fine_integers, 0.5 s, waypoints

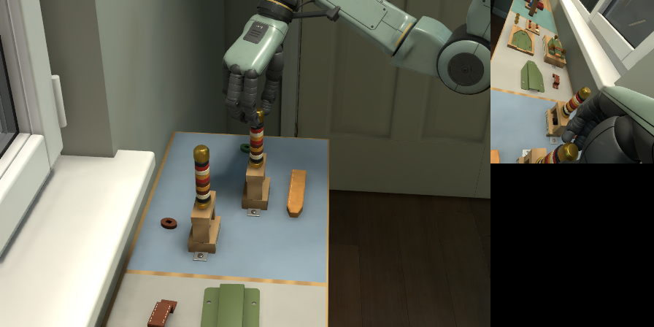R 511 117 189, 1 1 -100, 24 97 1, 24, tips 20 34 149, 31 78 150, 8 78 150, -13 49 79. Camera 33 1152 813, 37 -76 -54, -90 -43 0
51086,11711,18888,3748,31126,99,2427,1978,3448,14891,3085,7758,15015,826,7811,14979,-1324,4866,7937

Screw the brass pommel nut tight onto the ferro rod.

51000,11636,18921,5208,30992,44,134,2116,5482,14313,2986,6705,14725,724,6822,14682,-1324,4866,7637
